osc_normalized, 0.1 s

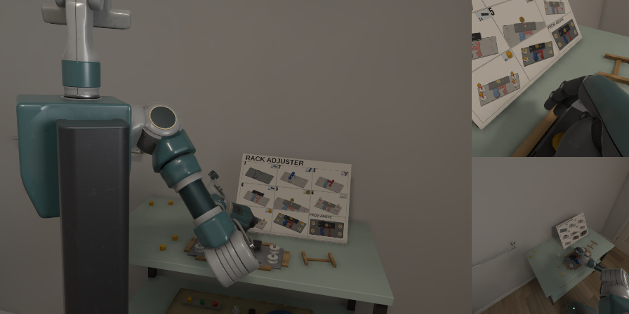R 261 -516 942, 57 -24 -79, -34 -94 4, 60, tips 15 9 125, 24 84 125, 7 85 125, -10 41 65, -21 40 59. Base. Camera -828 109 1478, 85 -47 -23, -47 -88 7

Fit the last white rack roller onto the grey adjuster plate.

[0.153, 0.050, -0.006, 0.014, 0.064, 0.137, -0.25, 0.000, 0.000, 0.000, 0.000, 0.000, 0.000, 0.000, 0.000, 0.000, 0.000, 0.000, 0.000, 0.000, 0.000, 0.000, 0.000, 0.000, 0.000]
